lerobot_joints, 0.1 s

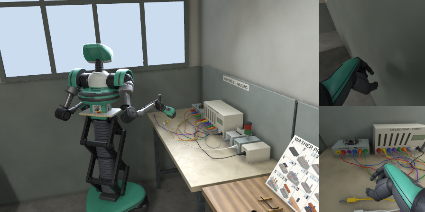R joints -50 17 36 135 8 -52 91, 279 -482 88, 57 11 -81, 17 -98 -1, 14, tips 15 26 124, 15 67 125, 7 43 74, -10 40 66, -22 39 60. L joints -36 13 0 144 -37 -91 122, 282 365 100, 57 15 -81, 27 -96 2, 13, tips 15 -27 125, 15 -66 125, 6 -43 74, -10 -40 66, -22 -39 60. Torso joints 362. Base. Camera -1747 -1132 850, 89 33 -30, 33 -94 -5
{"right_j1.pos": -49.6, "right_j2.pos": 16.5, "right_j3.pos": 36.0, "right_j4.pos": 135.1, "right_j5.pos": 7.9, "right_j6.pos": -52.0, "right_j7.pos": 90.6, "right_grip.pos": 14, "right_thumb_x.pos": 15.0, "right_thumb_y.pos": 26.4, "right_thumb_z.pos": 124.3, "right_index_x.pos": 15.0, "right_index_y.pos": 66.9, "right_index_z.pos": 125.4, "right_middle_x.pos": 6.5, "right_middle_y.pos": 43.1, "right_middle_z.pos": 74.0, "right_ring_x.pos": -10.0, "right_ring_y.pos": 40.0, "right_ring_z.pos": 66.1, "right_little_x.pos": -21.6, "right_little_y.pos": 38.8, "right_little_z.pos": 59.6, "left_j1.pos": -36.2, "left_j2.pos": 12.8, "left_j3.pos": 0.2, "left_j4.pos": 143.9, "left_j5.pos": -37.0, "left_j6.pos": -90.8, "left_j7.pos": 121.9, "left_grip.pos": 13, "left_thumb_x.pos": 14.8, "left_thumb_y.pos": -27.3, "left_thumb_z.pos": 124.8, "left_index_x.pos": 15.1, "left_index_y.pos": -66.5, "left_index_z.pos": 125.4, "left_middle_x.pos": 6.5, "left_middle_y.pos": -43.4, "left_middle_z.pos": 74.0, "left_ring_x.pos": -10.0, "left_ring_y.pos": -40.4, "left_ring_z.pos": 65.7, "left_little_x.pos": -21.6, "left_little_y.pos": -39.2, "left_little_z.pos": 59.6, "t1.pos": 361.5, "forward.pos": 0.0, "left.pos": 0.0, "turn_left.pos": 0.0}

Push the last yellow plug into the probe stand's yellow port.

{"right_j1.pos": -54.2, "right_j2.pos": 20.9, "right_j3.pos": 36.6, "right_j4.pos": 133.7, "right_j5.pos": 15.4, "right_j6.pos": -44.5, "right_j7.pos": 85.2, "right_grip.pos": 14, "right_thumb_x.pos": 14.8, "right_thumb_y.pos": 26.8, "right_thumb_z.pos": 124.5, "right_index_x.pos": 14.8, "right_index_y.pos": 67.0, "right_index_z.pos": 125.1, "right_middle_x.pos": 6.5, "right_middle_y.pos": 43.3, "right_middle_z.pos": 74.2, "right_ring_x.pos": -10.1, "right_ring_y.pos": 40.1, "right_ring_z.pos": 65.4, "right_little_x.pos": -21.3, "right_little_y.pos": 38.9, "right_little_z.pos": 60.1, "left_j1.pos": -36.2, "left_j2.pos": 12.8, "left_j3.pos": 0.2, "left_j4.pos": 143.9, "left_j5.pos": -37.0, "left_j6.pos": -90.8, "left_j7.pos": 121.9, "left_grip.pos": 13, "left_thumb_x.pos": 15.0, "left_thumb_y.pos": -27.3, "left_thumb_z.pos": 124.3, "left_index_x.pos": 15.0, "left_index_y.pos": -66.4, "left_index_z.pos": 125.4, "left_middle_x.pos": 6.4, "left_middle_y.pos": -43.4, "left_middle_z.pos": 74.1, "left_ring_x.pos": -10.0, "left_ring_y.pos": -40.4, "left_ring_z.pos": 65.4, "left_little_x.pos": -21.3, "left_little_y.pos": -39.2, "left_little_z.pos": 59.3, "t1.pos": 361.5, "forward.pos": 0.0, "left.pos": 0.0, "turn_left.pos": 0.0}
